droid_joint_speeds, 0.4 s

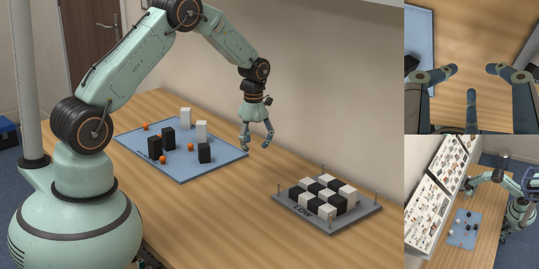R joints -1 42 89 -1 45 108, 556 5 125, -1 -1 -100, -29 -96 1, 54, tips 0 -35 147, 31 18 147, -30 17 147. Torso joints 315. Base. Camera -468 -1102 897, 54 72 -44, 79 -61 -3

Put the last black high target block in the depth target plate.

[-0.43, -0.11, 0.24, -0.03, -0.12, 0.69, 0.62, 0.000, 0.000, 0.000, 0.000, 0.000, 0.000, 0.000, 0.000, 0.000, 0.000, 0.000, 0.000, 0.000]
